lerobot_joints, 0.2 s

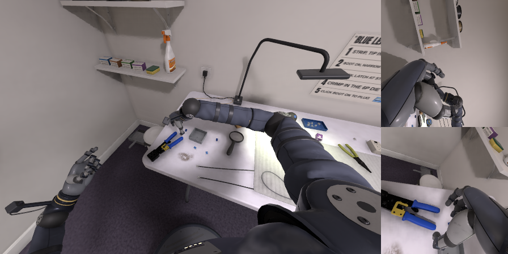R joints 66 40 -73 104 47 -69 48, 579 -119 843, 0 1 -100, 96 29 0, 41, tips 15 8 120, 15 84 118, 6 43 74, -10 40 66, -22 39 60. L joints -8 23 6 101 144 -56 8, 447 211 942, -7 -82 57, -100 9 0, 45, tips 15 -6 124, 15 -90 125, 7 -43 74, -10 -40 66, -21 -39 59. Torso joints 615. Base. Head -20 46. Camera 126 -29 1328, 66 -24 -72, -34 -94 0
{"right_j1.pos": 66.4, "right_j2.pos": 40.2, "right_j3.pos": -73.2, "right_j4.pos": 104.2, "right_j5.pos": 46.6, "right_j6.pos": -68.8, "right_j7.pos": 47.7, "right_grip.pos": 43, "right_thumb_x.pos": 15.2, "right_thumb_y.pos": 7.6, "right_thumb_z.pos": 119.9, "right_index_x.pos": 15.2, "right_index_y.pos": 83.6, "right_index_z.pos": 118.1, "right_middle_x.pos": 5.9, "right_middle_y.pos": 43.4, "right_middle_z.pos": 74.0, "right_ring_x.pos": -9.7, "right_ring_y.pos": 40.0, "right_ring_z.pos": 66.3, "right_little_x.pos": -21.6, "right_little_y.pos": 39.0, "right_little_z.pos": 60.1, "left_j1.pos": -8.3, "left_j2.pos": 23.3, "left_j3.pos": 5.9, "left_j4.pos": 101.0, "left_j5.pos": 144.3, "left_j6.pos": -55.9, "left_j7.pos": 8.3, "left_grip.pos": 47, "left_thumb_x.pos": 15.4, "left_thumb_y.pos": -6.2, "left_thumb_z.pos": 124.4, "left_index_x.pos": 15.5, "left_index_y.pos": -89.8, "left_index_z.pos": 125.4, "left_middle_x.pos": 6.5, "left_middle_y.pos": -43.4, "left_middle_z.pos": 74.2, "left_ring_x.pos": -10.1, "left_ring_y.pos": -40.5, "left_ring_z.pos": 66.1, "left_little_x.pos": -21.1, "left_little_y.pos": -39.1, "left_little_z.pos": 59.5, "t1.pos": 615.2, "forward.pos": 0.0, "left.pos": 0.0, "turn_left.pos": 0.0, "pan.pos": -20.1, "tilt.pos": 45.8}

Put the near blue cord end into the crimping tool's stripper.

{"right_j1.pos": 65.8, "right_j2.pos": 44.2, "right_j3.pos": -71.3, "right_j4.pos": 102.9, "right_j5.pos": 46.0, "right_j6.pos": -70.1, "right_j7.pos": 50.2, "right_grip.pos": 28, "right_thumb_x.pos": 16.1, "right_thumb_y.pos": 17.6, "right_thumb_z.pos": 106.9, "right_index_x.pos": 16.2, "right_index_y.pos": 73.6, "right_index_z.pos": 108.1, "right_middle_x.pos": 6.0, "right_middle_y.pos": 43.4, "right_middle_z.pos": 73.9, "right_ring_x.pos": -9.7, "right_ring_y.pos": 39.8, "right_ring_z.pos": 65.9, "right_little_x.pos": -21.5, "right_little_y.pos": 39.0, "right_little_z.pos": 60.0, "left_j1.pos": -8.3, "left_j2.pos": 23.3, "left_j3.pos": 5.9, "left_j4.pos": 101.1, "left_j5.pos": 144.3, "left_j6.pos": -55.9, "left_j7.pos": 8.4, "left_grip.pos": 29, "left_thumb_x.pos": 15.4, "left_thumb_y.pos": -19.2, "left_thumb_z.pos": 124.4, "left_index_x.pos": 15.5, "left_index_y.pos": -77.8, "left_index_z.pos": 125.4, "left_middle_x.pos": 6.5, "left_middle_y.pos": -43.5, "left_middle_z.pos": 73.7, "left_ring_x.pos": -10.2, "left_ring_y.pos": -40.3, "left_ring_z.pos": 65.4, "left_little_x.pos": -21.6, "left_little_y.pos": -38.9, "left_little_z.pos": 59.5, "t1.pos": 615.3, "forward.pos": 0.0, "left.pos": 0.0, "turn_left.pos": 0.0, "pan.pos": -20.0, "tilt.pos": 45.7}
